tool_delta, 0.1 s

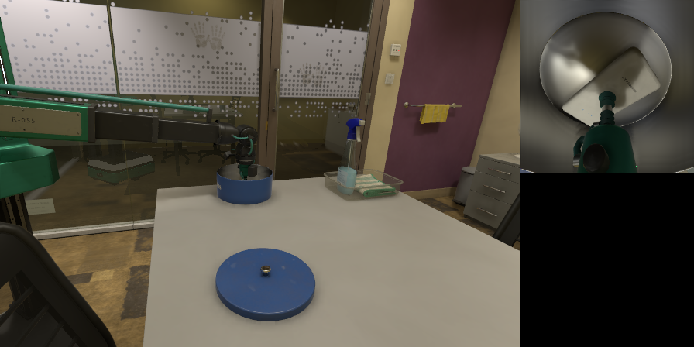R -42 372 951, 0 100 0, 47 0 88, 40. Camera 391, 1 31 95, 100 -4 0

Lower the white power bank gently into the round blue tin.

R500500487500500500500
